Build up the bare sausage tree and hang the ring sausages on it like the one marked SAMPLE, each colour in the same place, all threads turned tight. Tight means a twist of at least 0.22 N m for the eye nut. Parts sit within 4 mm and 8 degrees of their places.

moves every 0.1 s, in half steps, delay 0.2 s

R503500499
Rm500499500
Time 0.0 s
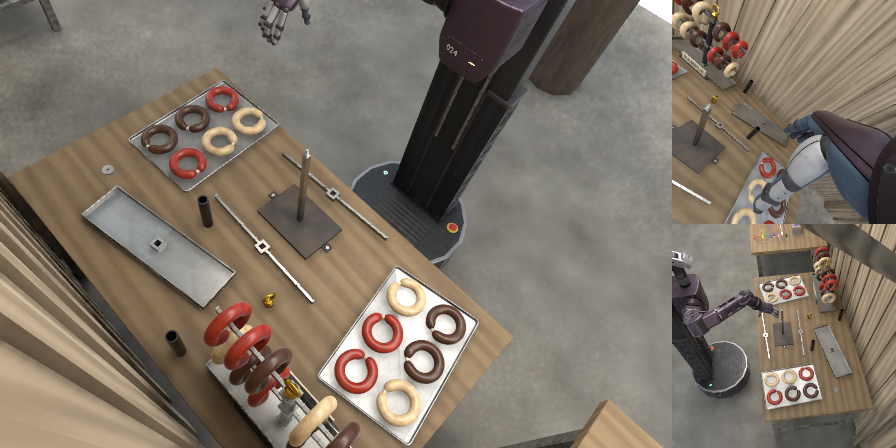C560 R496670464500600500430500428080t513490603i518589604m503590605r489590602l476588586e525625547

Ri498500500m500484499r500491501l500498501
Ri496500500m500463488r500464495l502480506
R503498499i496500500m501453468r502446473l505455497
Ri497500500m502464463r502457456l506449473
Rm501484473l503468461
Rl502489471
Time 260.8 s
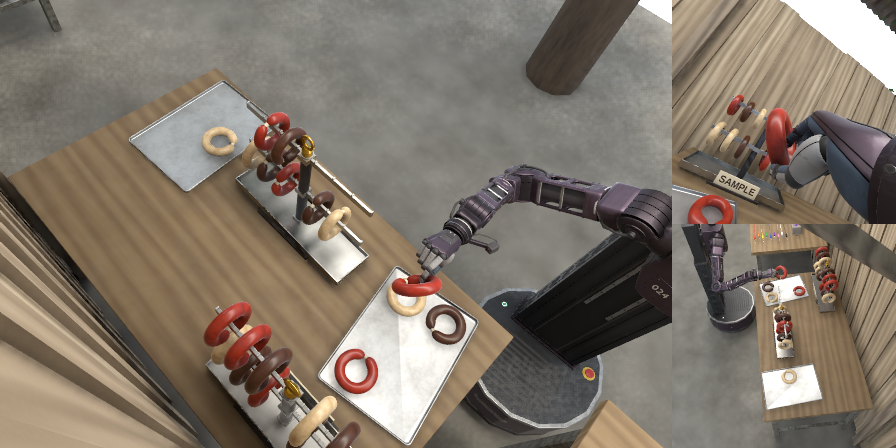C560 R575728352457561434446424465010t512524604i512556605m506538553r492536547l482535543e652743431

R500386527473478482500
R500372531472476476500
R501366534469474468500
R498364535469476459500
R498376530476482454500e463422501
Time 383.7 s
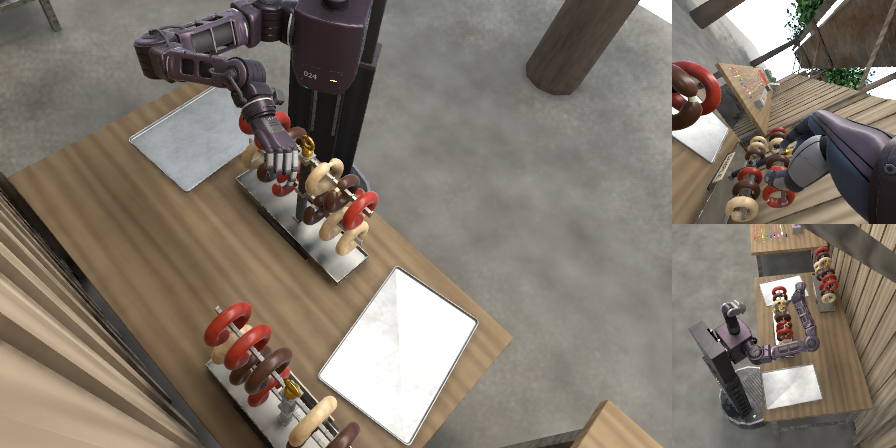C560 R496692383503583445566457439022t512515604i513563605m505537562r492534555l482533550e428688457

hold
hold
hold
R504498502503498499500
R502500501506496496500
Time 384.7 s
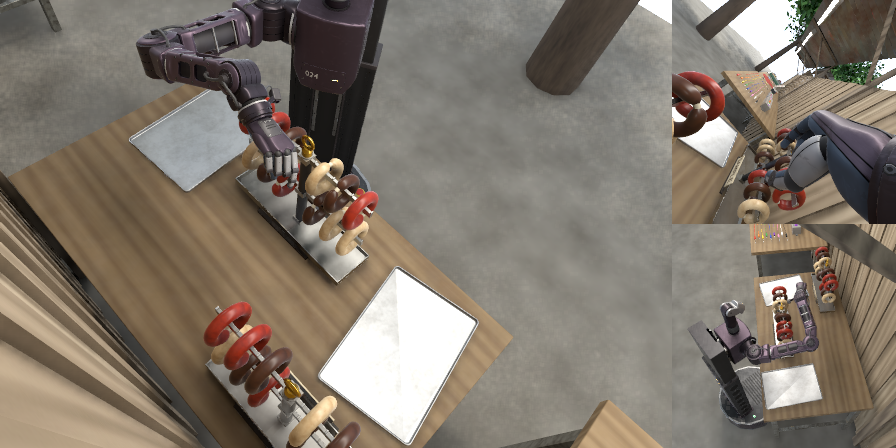C560 R496693383511588455566459437022t512515604i513563605m505537562r492534555l482533550e428689456

R522568484552482468500
R528584490554486469500
R532594494554488469500
R538604501554492469500
R539608507554496469500
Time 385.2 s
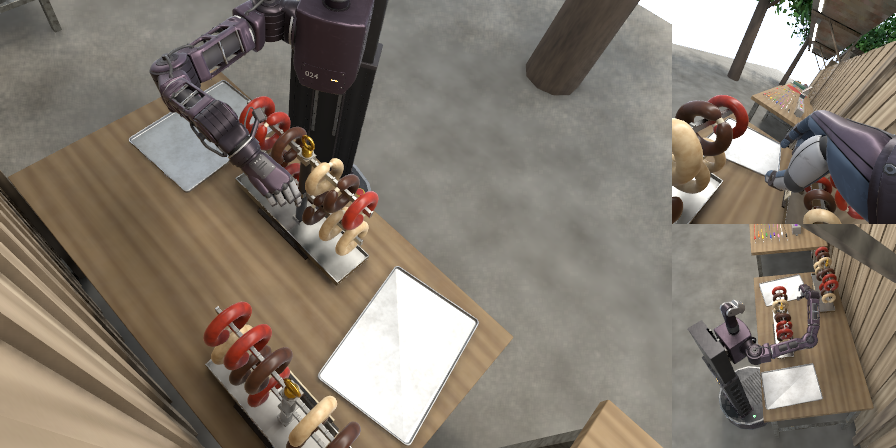C560 R501707381539592498567469433022t512515604i513563605m505537562r492534555l482533550e436699449

R542606515553500467500e531572491
R542598519553502467500
R540582523549504467500
R536564523543504468500
R526538516530504477500
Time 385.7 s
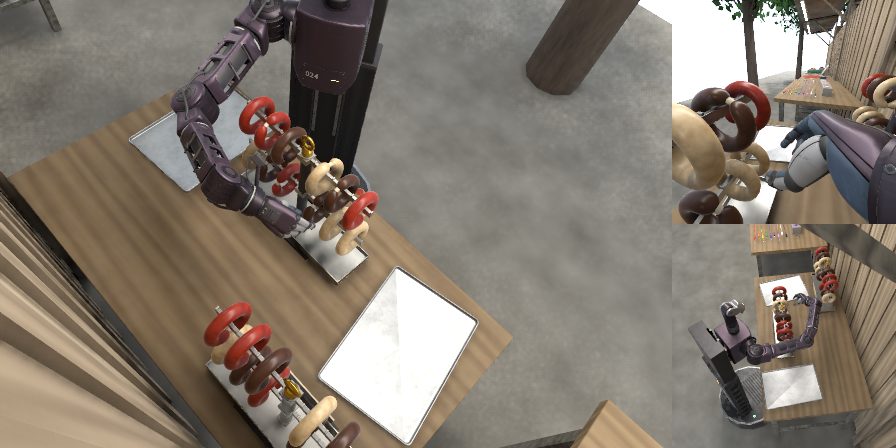C560 R510731384562570536563484424022t512515604i513563605m505537562r492534555l482533550e445716446

R513518509517502489500
hold
R504500502
hold
hold
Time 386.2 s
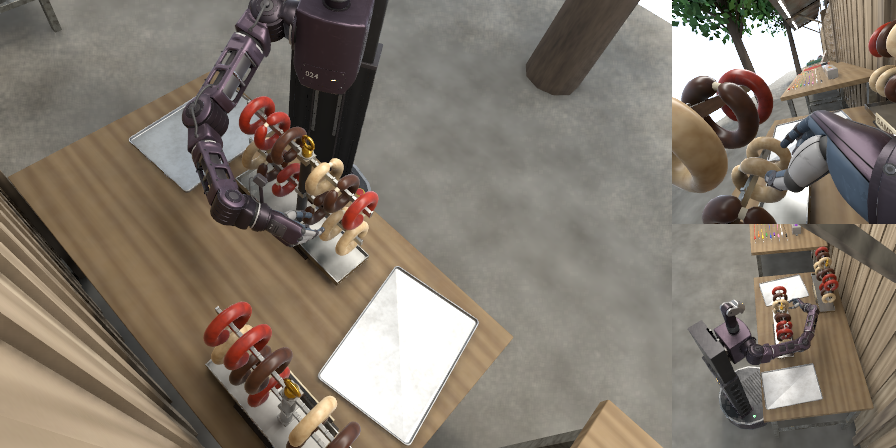C560 R516739387572549548559491420022t512515604i513563605m505537562r492534555l482533550e448725447

hold
R508502506
R515508510
R526516516501500498500
R535522520
R537524524
R534520522
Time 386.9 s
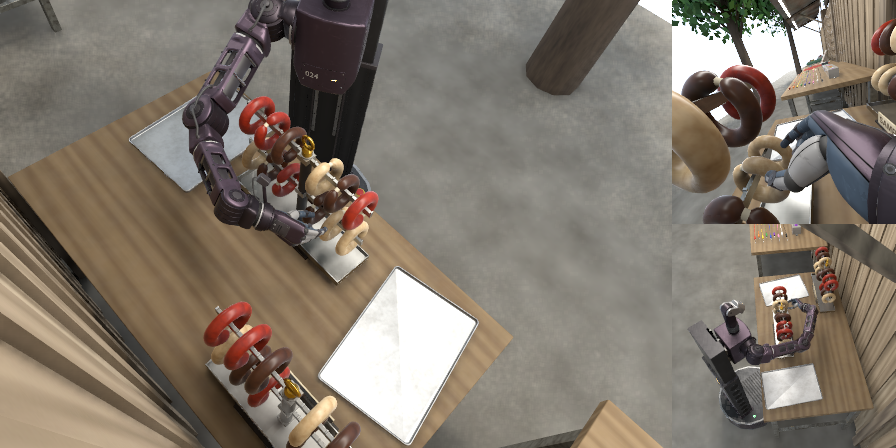C560 R517740388572549548559491420022t512515604i513563605m505537562r492534555l482533550e448727447

R528518519
R525514517
R520512515
R515508510
hold
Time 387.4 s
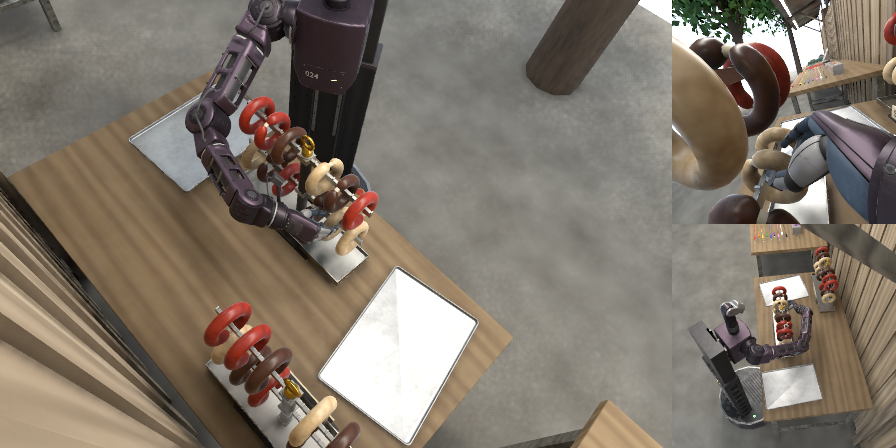C560 R525746393573549549559491420022t512515604i513563605m505537562r492534555l482533550e449731449

hold
hold
Rt500505500i500494500
hold
Rt500505500i500494500
Rt500504500i500494500
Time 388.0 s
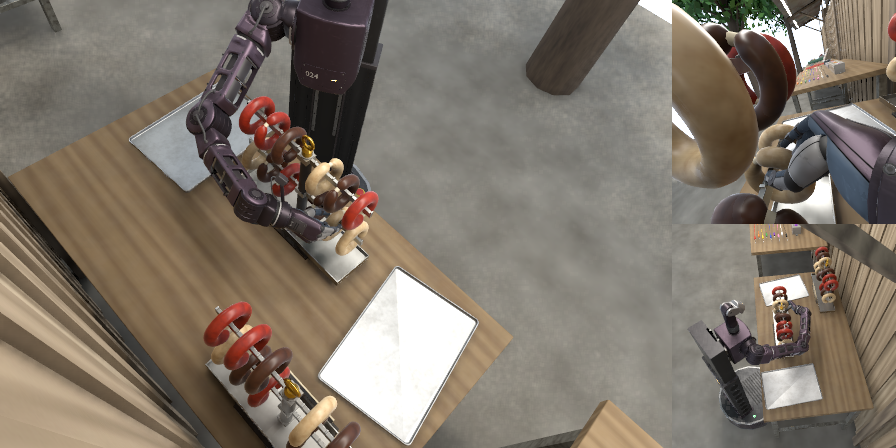C560 R527747394573549549559491420021t512516604i513562606m505537562r492534555l482533550e449732449

Rt500504500i500494500
Rt500502500i500496499
Rt501510498i502490497m500500499r500500499l500500499
R504500502t502517495i503484494m500500497r500500497l500500498
Rt502520493i503482493
